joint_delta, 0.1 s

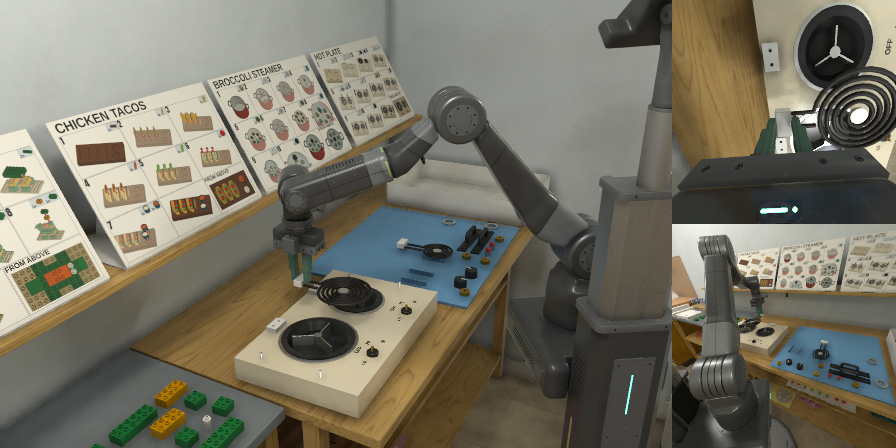R joints -92 51 56 0 73 122, 107 635 150, 1 0 -100, -51 -86 0, 21. Torso joints 454. Base. Camera -1192 588 830, 92 -3 -39, -4 -100 -3

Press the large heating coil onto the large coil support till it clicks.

R469536427503536529479
